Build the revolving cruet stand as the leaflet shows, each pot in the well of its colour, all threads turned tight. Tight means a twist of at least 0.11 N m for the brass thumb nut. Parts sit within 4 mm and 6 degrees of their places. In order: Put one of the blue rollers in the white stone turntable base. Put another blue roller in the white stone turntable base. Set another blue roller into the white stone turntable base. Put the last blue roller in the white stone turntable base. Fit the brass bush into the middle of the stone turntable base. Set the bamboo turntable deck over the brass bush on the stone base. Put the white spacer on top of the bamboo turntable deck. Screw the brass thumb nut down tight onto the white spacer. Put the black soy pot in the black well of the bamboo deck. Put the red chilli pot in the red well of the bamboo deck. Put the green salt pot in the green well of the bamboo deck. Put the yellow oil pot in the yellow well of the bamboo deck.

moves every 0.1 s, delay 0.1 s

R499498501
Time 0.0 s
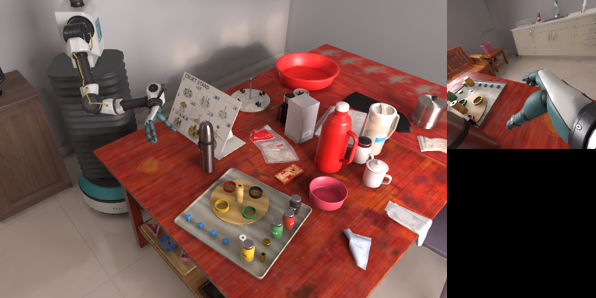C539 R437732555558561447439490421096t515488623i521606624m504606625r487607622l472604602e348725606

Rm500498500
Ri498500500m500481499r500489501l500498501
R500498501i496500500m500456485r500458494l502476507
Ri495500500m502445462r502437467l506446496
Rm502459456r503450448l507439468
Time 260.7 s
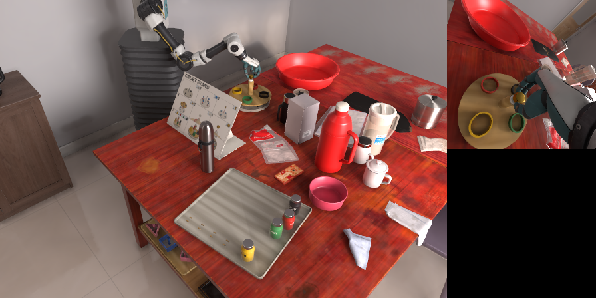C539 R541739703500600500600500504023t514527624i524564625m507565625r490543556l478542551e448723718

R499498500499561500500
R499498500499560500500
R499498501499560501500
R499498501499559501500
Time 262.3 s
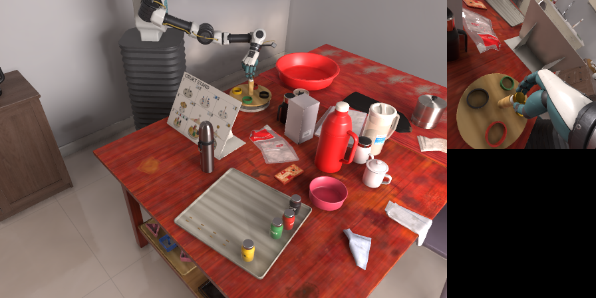C539 R541739703500600500449500414023t515527624i524564625m506565625r490543556l478542551e475693741

R499498502500487500500t500498500i500502500m500503500
R499498501500475500500t500496500i500504500m500504500
R498499501500467500500t500495500i500504500m500504500
R498498501500459500500t500497500
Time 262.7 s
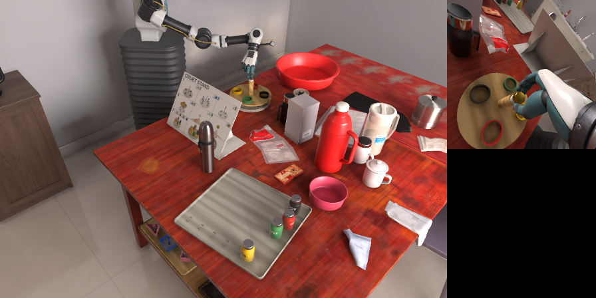C539 R541739703500600500469500405030t515524624i524568625m507569625r490543556l478542551e472700742

R498498501500451500500t500499500i500503500m500502500r500498503l501498502
R498498500500445500500r500497504l500499503
R499498500499443500500r500498506l500498505
R499498500499442500500l500499503
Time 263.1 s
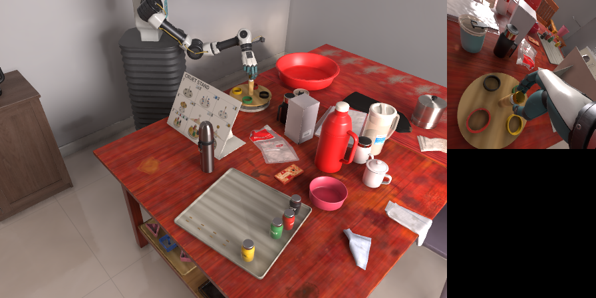C539 R541739703500600500535500406035t515522624i524572625m507571625r490541559l478541554e460716742

R499498500500441500500
R499498501500440500500m499500500r500500502l500500502
R499498501500440500500r500500502
R499498501500440500500r500500502
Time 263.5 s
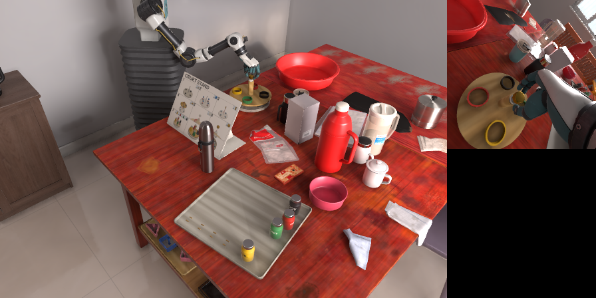C539 R541740703500600499592500461035t515522624i524572625m506572625r490540563l478540557e450725732

R499497501501441500500r500500502l501500502
R499498501501441500500
R499498500501440500500
R500498500501441501500
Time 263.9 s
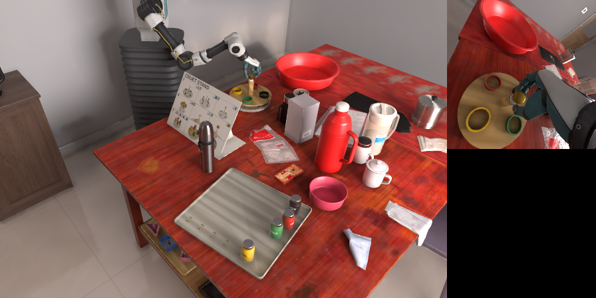C539 R541740703500600499592500539035t515522624i524572625m506572625r490540566l479540559e448722715

R500497500501444501500l500499500
R499496501501451500500
R499497501501461500500
R498497502500468500500
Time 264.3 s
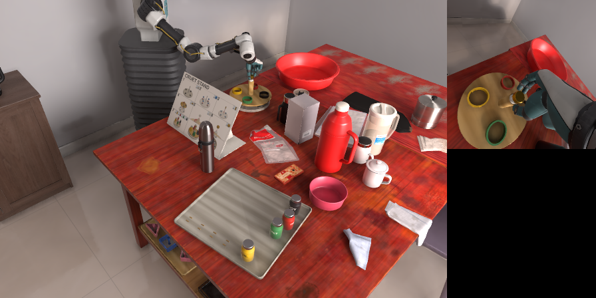C539 R542740703500600500544500590035t515522624i524572625m506572625r490540566l479539559e460706709

R498497502500473500500
R498497502500483500500
hold
hold
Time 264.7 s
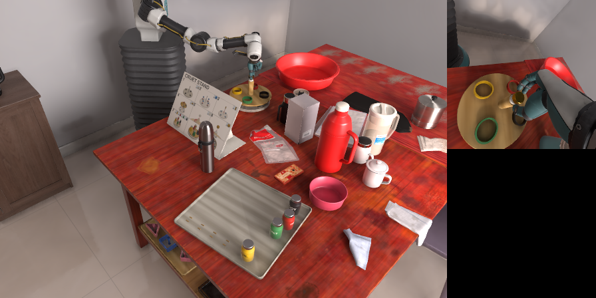C539 R542739703500600500515500599035t515522624i524572625m506572625r490540566l479539559e470692712

Rt500501500i500499500m500499500
Rt500505500i500495500m500495500
hold
Rt500504500i500495500m500495500
R498498501500502500500t500504500i500495500m500495500
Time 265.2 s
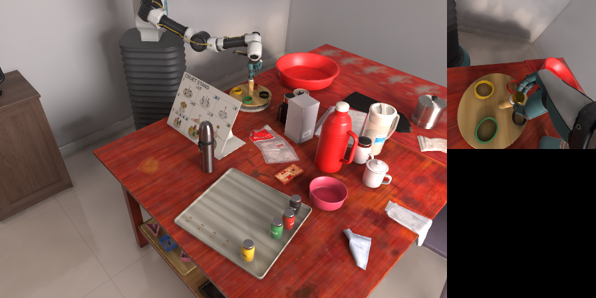C539 R541739703500600500515500599027t515526624i524567625m506567625r490540566l479539559e470692712

R498498501499511500500t500499500i500499500m500495500
R498499501499522500500t500502499i499499499m500499499
R498499501500528499500t501507498i499497499m500498498r500500499l500501499
R498499500500535499500t501512498i499495499m500496498r500500497l501500497
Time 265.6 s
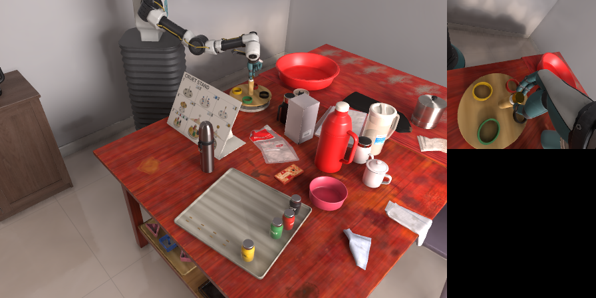C539 R541739703500600499528501596025t515525624i524566625m506565626r490540566l479539559e466699711

R499498501500543500500t502511498m500495498l501501497
R499498501500550500500i499494499m500494498r500500497
R499499502500555500500r500500497l501500498
R499499502500558499500l500500498
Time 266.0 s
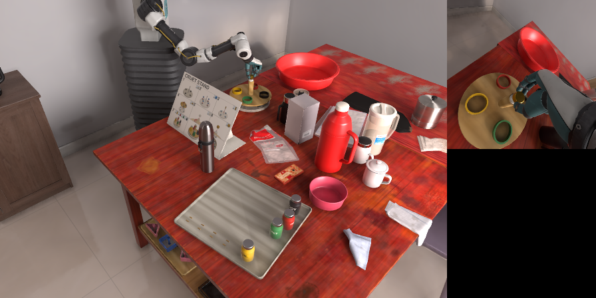C539 R541739703500600499574501567023t515528624i524566626m506566625r490540563l479540556e454714710

R499499502500560499500i499494498r500500497l500500498
R499499501500560500500
R499499501500561500500r500501497l500501498
R500499501499560500500
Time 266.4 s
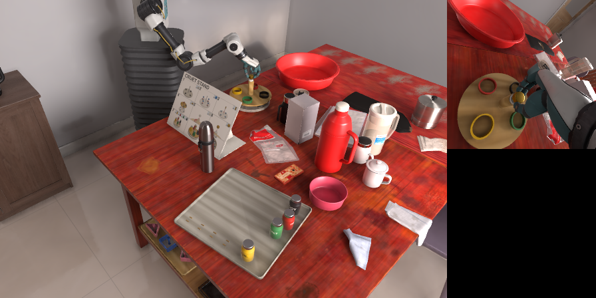C539 R541739703500600500599500484023t515528624i524566625m506565625r491540559l479540554e448725727

R500499502499560500500
R500499501499560501500r499501498l500501498
R500499501500561501500
R500499501500559501500
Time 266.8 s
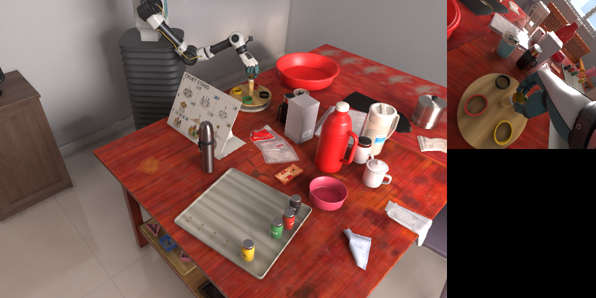C539 R541739703501600500556500417023t515527624i524565625m506565625r490541557l478541551e456720740

R500499501499557501500r500502499
R499498501499554501500
R499498501500546501500
R500498501500539501500
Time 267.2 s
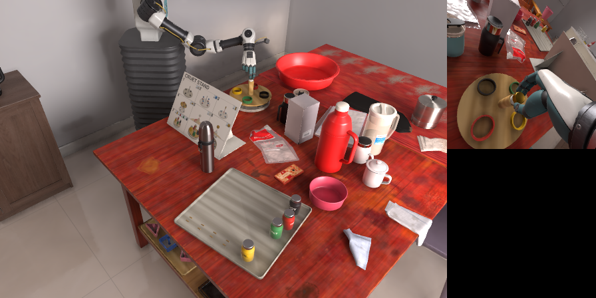C539 R541739703501600500492500400023t514527624i523565625m506564625r490543556l478542551e465709742

R499498501500532501500
R499498501500520500500t504511497i500496499
hold
hold
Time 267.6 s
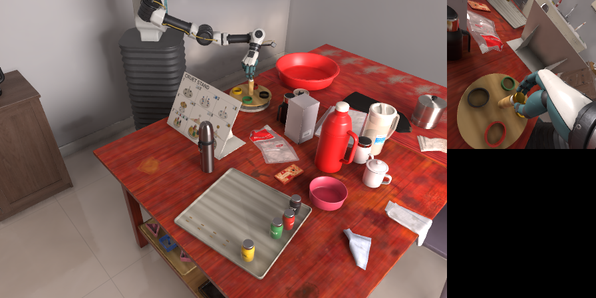C539 R541739703501600499451500413023t513527624i524565625m506565625r490543555l478542551e474694741

Rm500495499
R499498501500500501500t502505499i499498499m500498499
R499498501500498501500t499500500i500501500m500501500
R499498501501488501500t500498500i500502500m500502500
